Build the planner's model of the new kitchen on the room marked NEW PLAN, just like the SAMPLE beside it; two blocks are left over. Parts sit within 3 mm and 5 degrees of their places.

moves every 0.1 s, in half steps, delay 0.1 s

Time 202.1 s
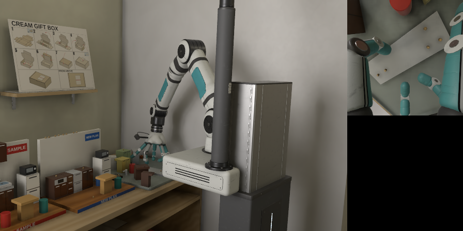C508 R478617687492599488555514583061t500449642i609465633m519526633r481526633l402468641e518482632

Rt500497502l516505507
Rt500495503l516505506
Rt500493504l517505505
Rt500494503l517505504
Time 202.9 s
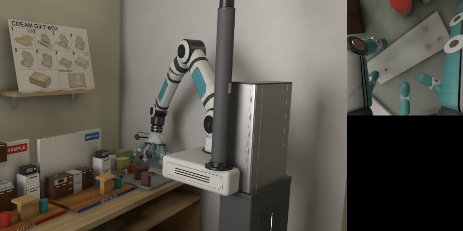C508 R478617687492599488555514583068t500438647i609465633m519526633r481526633l440480654e518482632

Rt500499500i492503506l517505499
Ri491503507l517505498
Ri486505510l516505497
Ri485505509l516505496
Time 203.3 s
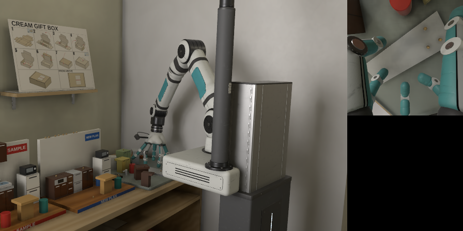C508 R478617687492599488555514583069t500437646i600468640m519526633r481526633l460487654e518482632

Ri485505508l516505495
Ri484505507l515505494
Ri484505506l515505494
Ri483505505l515505493
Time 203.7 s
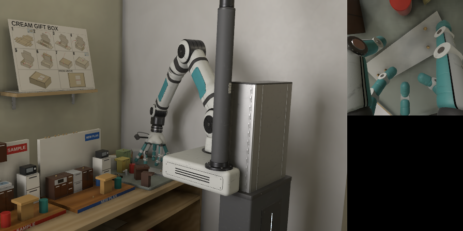C508 R478617687492599488555514583069t500437647i583473649m519526633r481526633l479493649e518482632

Ri483505504l514505492
Ri483505503l514505491
Ri483506502l513504490
Ri483506501l512504490
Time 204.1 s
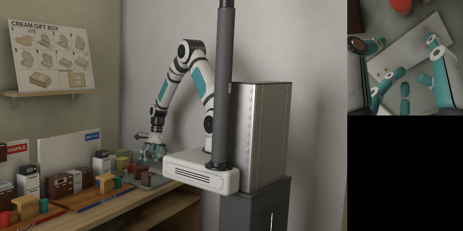C508 R478617687492599488555514583069t500437647i561480655m519526633r481526633l497499639e518482632

Ri483506500l512504489
Ri483505499l511504489
Ri483505498l510503488
Ri483505497l510503488
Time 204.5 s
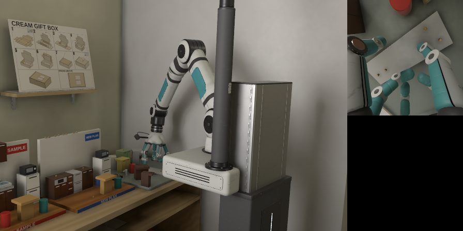C508 R478617687492599488555514583069t500437647i541487655m519526633r481526633l511504626e518482632

Ri484505496l508502488
Ri484505495l505502490
Ri484505494l503501493
Ri485505493l501501494
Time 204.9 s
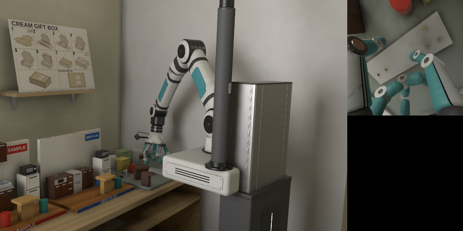C508 R478617687492599488555514583069t500437647i524492652m519526633r481526633l520506614e518482632

Ri485505493l501500494
Ri486505492l501500494
Ri486505491l500500494
Ri487505490l500500495
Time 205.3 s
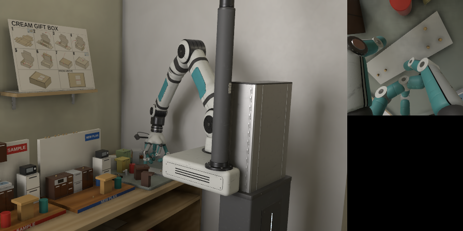C508 R478617687492599488555514583069t500437647i505498642m519526633r481526633l521507606e518482632

Ri487504490l500500495
Ri490503490l500500495
Ri493502492l499500495
Ri496501494l499500495
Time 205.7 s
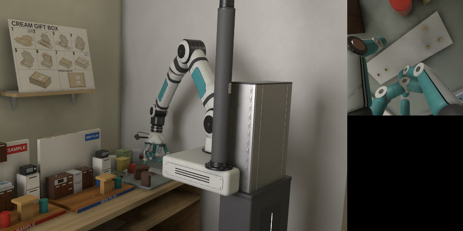C508 R478617687492599488555514583069t500437647i492503632m519526633r481526633l521507600e518482632

Ri497501494l499500495
Ri497501494
Ri497501494
Ri497501494
R501500498
R501506498
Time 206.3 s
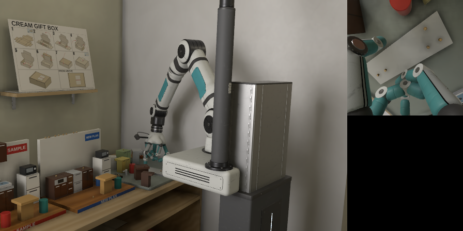C508 R478617687492599488555514583069t500437647i487504622m519526633r481526633l520507593e518482632

R501510498
R500508500
hold
R503498499
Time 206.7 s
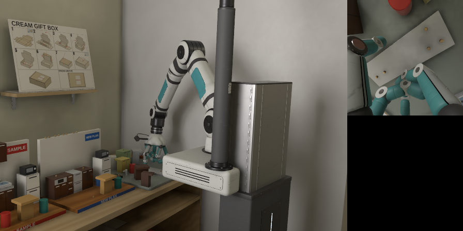C508 R478619687492599488555514583069t500437647i487504622m519526633r481526633l520507593e517483633

hold
hold
hold
R502512501
R501524503
